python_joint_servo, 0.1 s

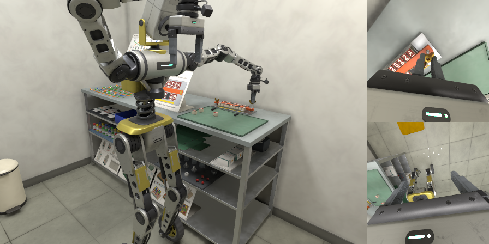R joints 148 39 -115 99 -45 98 -126, 364 -173 1267, 0 0 -100, 0 -100 0, 110. L joints 2 100 -46 50 -51 65 -15, 212 740 937, 0 0 -100, 62 -79 0, 17. Torso joints 464. Base. Camera 839 -754 1326, -60 73 -34, 76 64 2
right.servo_j([2.580, 0.673, -2.001, 1.731, -0.793, 1.718, -2.197])
right.gripper.move(0.110)
left.servo_j([0.027, 1.739, -0.794, 0.873, -0.896, 1.142, -0.255])
left.gripper.move(0.017)
torso.move(0.464)
base.move(0.000, 0.000, 0.000)

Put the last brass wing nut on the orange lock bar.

left.servo_j([0.019, 1.706, -0.775, 0.855, -0.922, 1.130, -0.254])
left.gripper.move(0.009)
